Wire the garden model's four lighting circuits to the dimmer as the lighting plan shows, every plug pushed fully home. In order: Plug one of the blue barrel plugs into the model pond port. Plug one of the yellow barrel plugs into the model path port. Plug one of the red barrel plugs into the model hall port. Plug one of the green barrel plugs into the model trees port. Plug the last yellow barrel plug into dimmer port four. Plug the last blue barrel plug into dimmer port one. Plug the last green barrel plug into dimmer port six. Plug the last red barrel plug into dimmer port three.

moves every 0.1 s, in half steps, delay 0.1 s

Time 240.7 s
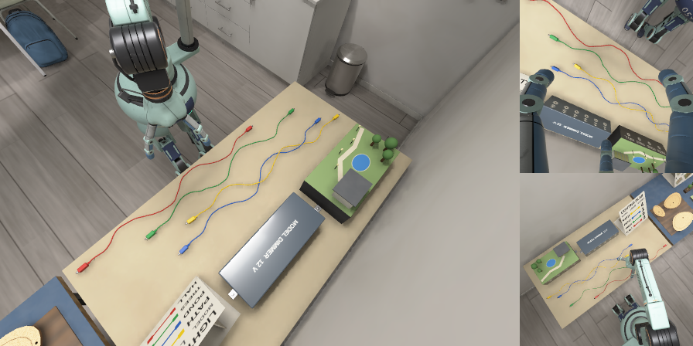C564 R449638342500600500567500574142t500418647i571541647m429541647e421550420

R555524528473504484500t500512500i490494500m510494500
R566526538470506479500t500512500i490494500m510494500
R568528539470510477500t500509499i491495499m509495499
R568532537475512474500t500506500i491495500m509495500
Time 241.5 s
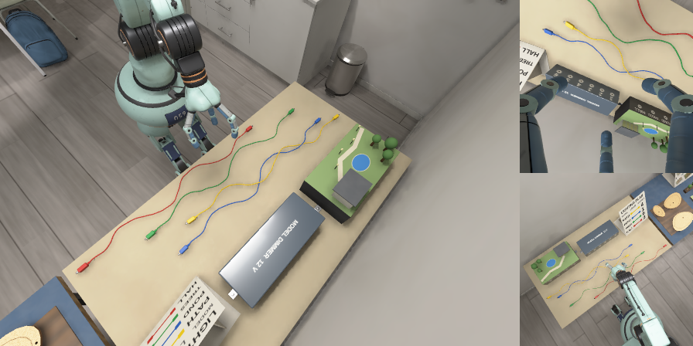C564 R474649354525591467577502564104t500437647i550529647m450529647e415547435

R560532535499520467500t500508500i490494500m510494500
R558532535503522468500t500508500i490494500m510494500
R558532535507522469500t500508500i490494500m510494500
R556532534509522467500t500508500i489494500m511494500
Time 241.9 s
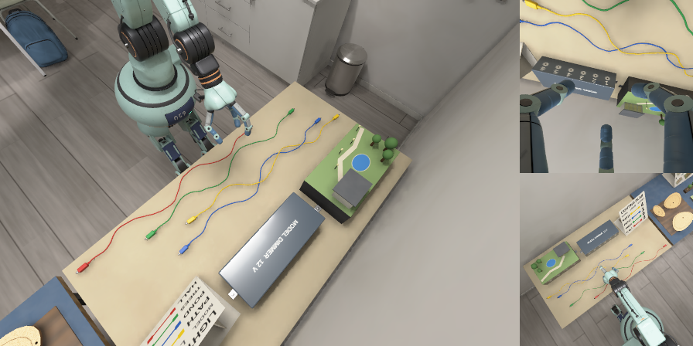C564 R487656360539583460585484551078t500447647i538522647m462522647e416548433

R554532536511522468500t500511500i489494500m511494500
R552530535514520470500t500512500i489494500m511494500
R552530535516520471500t500512500i490494500m510494500
R554534536518518471500t500512500i495497500m505497500
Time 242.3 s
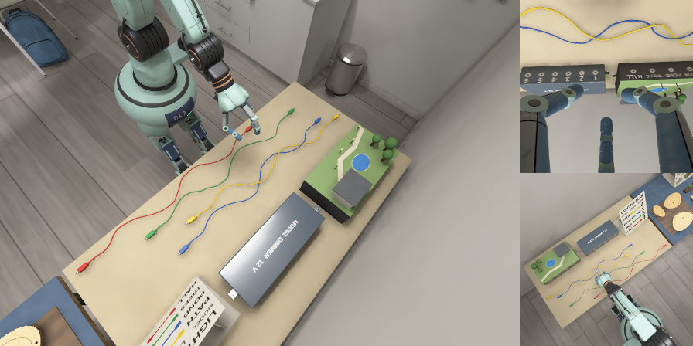C564 R498662367551576459586462535050t500460647i526515647m474515647e422549428

R556536536518514471500t500513500i496498500m504498500
R559540539521508470500t500507500i498499499m502499499
R561542541525504470500t500507497i488493495m512493495
R557542540528500473500t500504500i499499500m501499500
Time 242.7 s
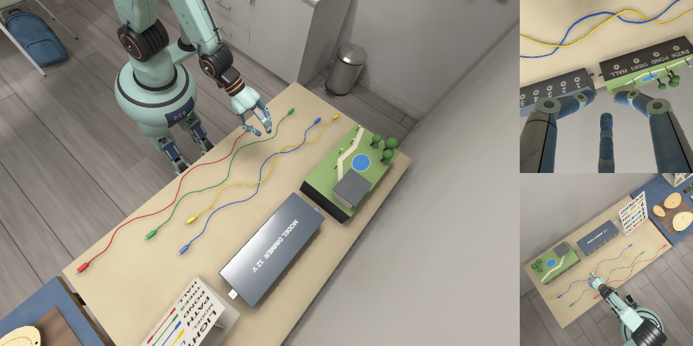C564 R511670374562569462578440519031t500474647i519511647m481511647e433553422

R553540538530496474500t500507498i493496497m507496497
R550540535532494476500t500514495i486492492m514492492
R546538532533494480500t500500501i504502502m496502502
R543536529534494483500i509505504m491505504
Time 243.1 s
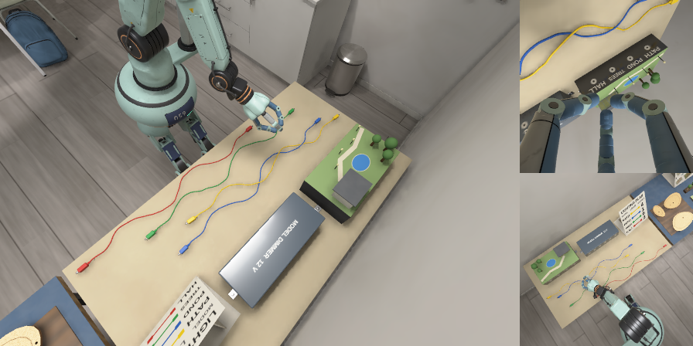C564 R523678383574563477565424505010t500484644i510506643m490506643e446560415

R539536529536492485500
R537534526537492487500t500497501
R537532526537490489500
R537532526536490493500
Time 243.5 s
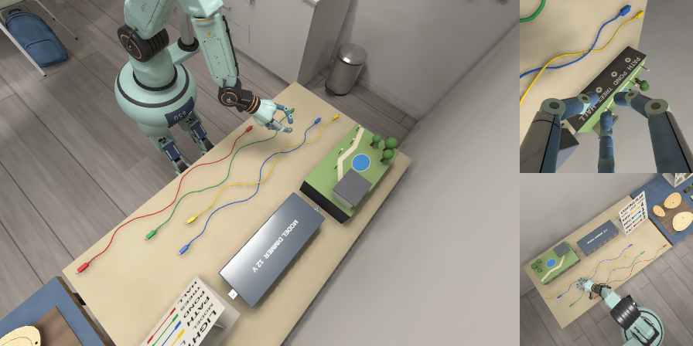C564 R532685390582557496557419487025t500479647i518510646m482510646e456568407

R537534526538488496500
R536532526535486497500
R536534524535486499500
R537534526534484503500
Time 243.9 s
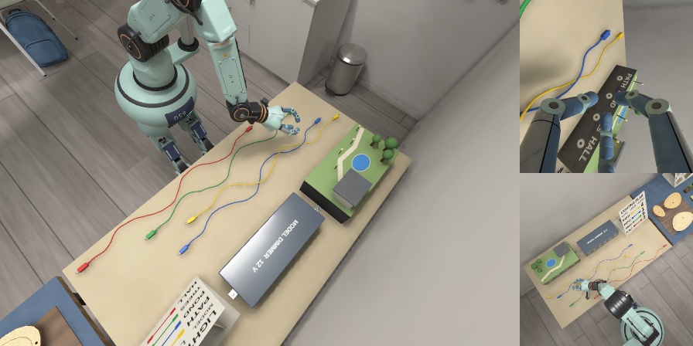C564 R540692396583552518555422470026t500478647i518510646m482510646e464578401

R537534528534482505500
R537536530533480509500
R539538529530480512500
R541538531525480515500
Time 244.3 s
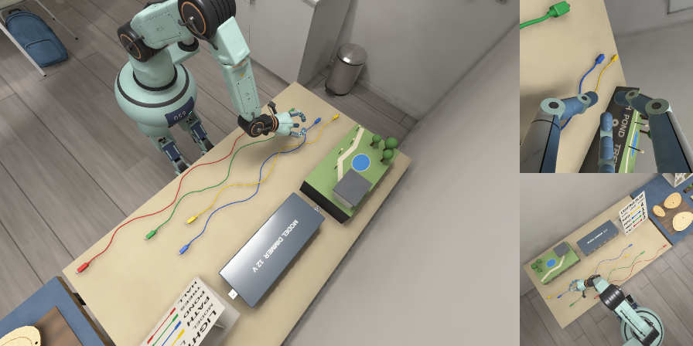C564 R549700403577548541563434459026t500478647i518510646m482510646e471590396

R540538533523480519500
R539534530520482521500
R532528525514486519500
R518516514508494512500
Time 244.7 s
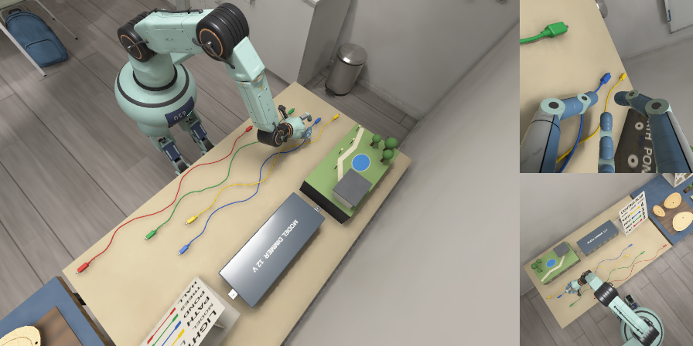C564 R557708410563548560577451459026t500478647i518510646m482510646e479603395

R505506505501498504500
hold
R500498500
R502500502
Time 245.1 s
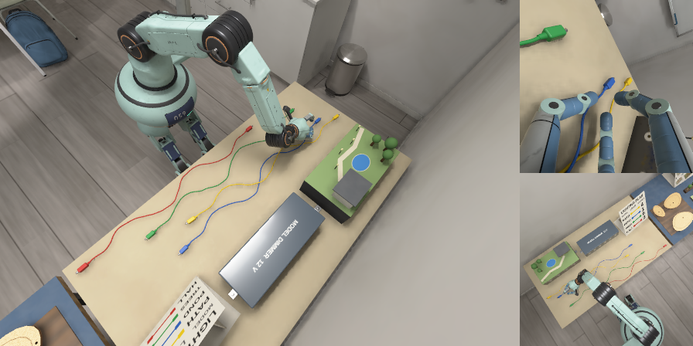C564 R559710412558550564581456460026t500478647i518510646m482510646e481606395

R514502513500502500500
R527506526500504500500
R537510536500506500500
R541514539
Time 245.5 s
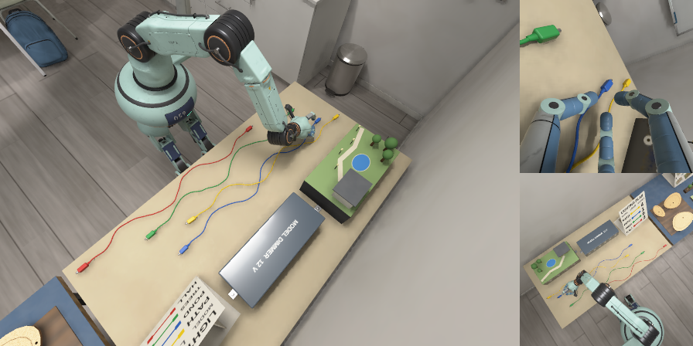C564 R562710415559550563580457459026t500478647i518510646m482510646e483607397

R539516537500504500500
R532520531500504500500
R522520521500504500500
R512520513t500505500i496498500m504498500
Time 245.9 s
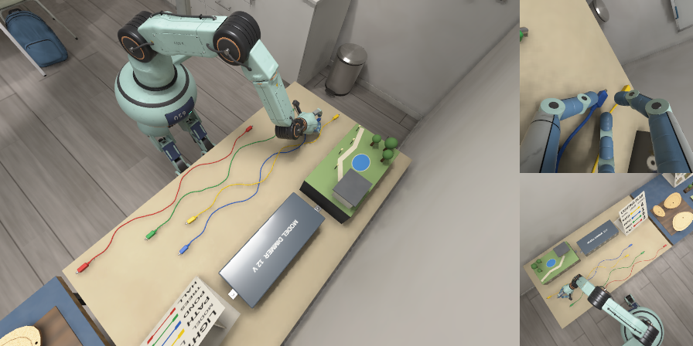C564 R570714423561550561579457457026t500478647i518510646m482510646e487611402

R505514505
R502510502t500505500i496498500m504498500
R500506500t500505500i496498500m504498500
R500506500t500505500i496498500m504497500
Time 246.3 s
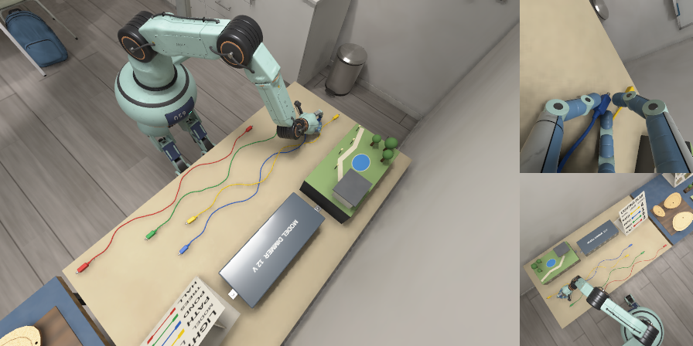C564 R572717424562550561579457456018t500484647i515509647m485509646e489614403

R500506500t500499500i496498500m499499500
Ri496497500
R500506500i496497500
R500506500i495497500
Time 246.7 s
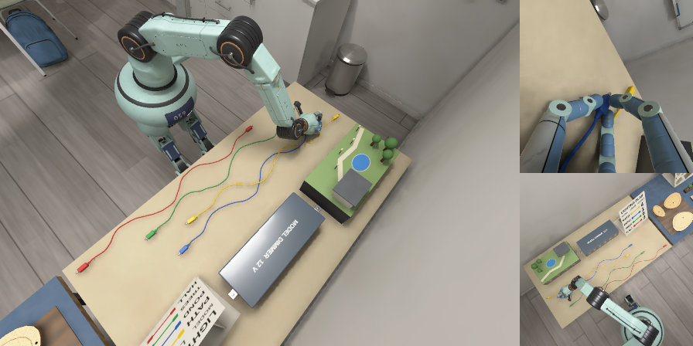C564 R572717424562550561579457456013t500486646i511506647m487510647e489614403

Ri495497500
Rt500499500i499499499m500498499
Rt500503499i496498497m504496498
Rt500506497i492496494m508493495
Rt500509496i488494492m512491493
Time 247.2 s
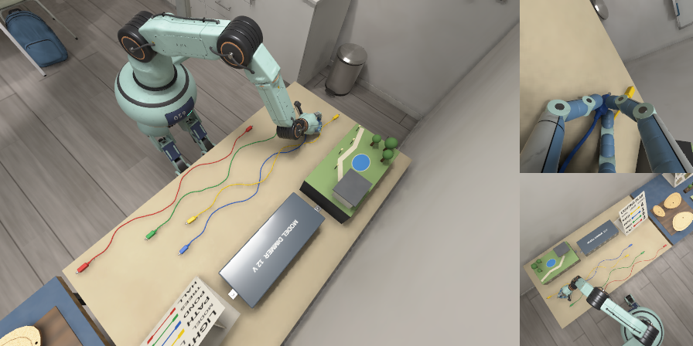C564 R572718424562550561578457456008t500486646i506503646m487509646e489614403

R498498500t500511495i487492491m514489492
R498490500i486492491
R497480495500508500500t500509495i490494493m511491493
R496474491500520498500t500508496i494497496m509492494
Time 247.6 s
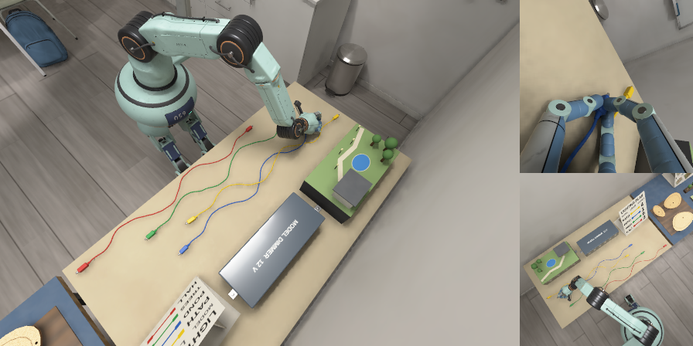C564 R572716424562550560578457455005t500486646i504502644m488508646e488613403

R493472486501536496500i495497497
R490472478501550496500
R488474469500558498500
R486478460500562498500t500509496i494497496m510491494
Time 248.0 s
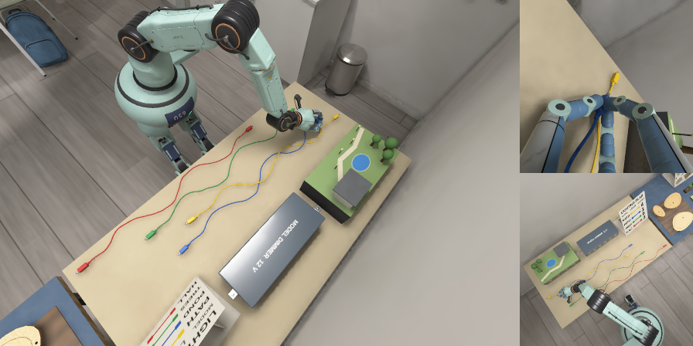C564 R571710420578548539560456434006t500486646i504502645m488509646e486604406

R487482452499564496500t500510495i492496495m511490493
R491488447499564496500t500512494i491495494m513489491
R495492446499564496500i490495494
R498496449499564496500
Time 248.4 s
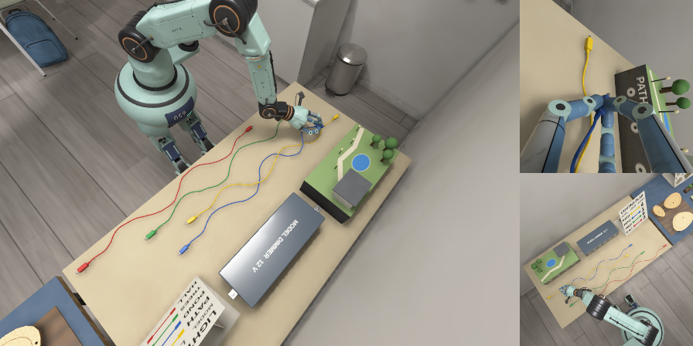C564 R568707408589546500524455414005t500487646i504502644m489508646e484596412

R505498454499566496500i491495494m513488491
R510502461499564496500
R514502470499562496500
R517502477498558498500
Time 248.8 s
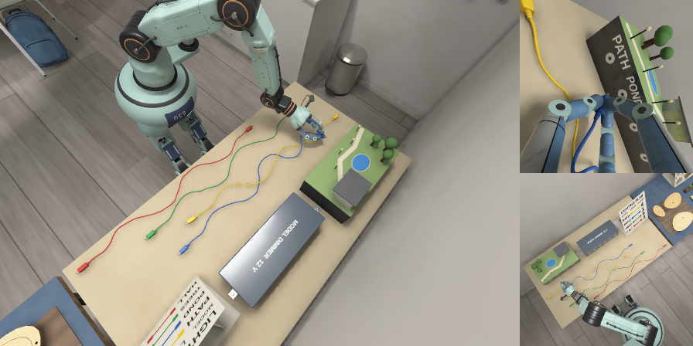C564 R569707397580544460481454413005t500486646i504502644m488508646e488597421

R517504485500544498500
R517504489500528498500t500513493i492495495
R509502494500514498500t500511495i494497497m511489493
R504500499t500510495i496498498m509490494
